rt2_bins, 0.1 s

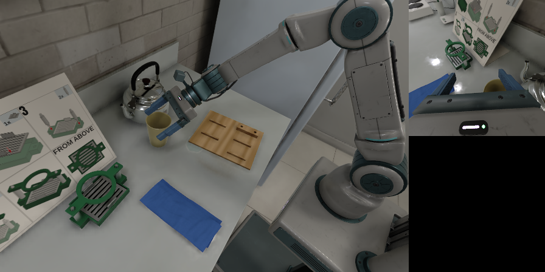R 604 295 157, 28 77 -57, 94 -34 1, 100. Camera 228 601 646, 37 -58 -73, -73 -67 16

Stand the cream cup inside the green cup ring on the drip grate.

0 131 110 125 128 128 122 22
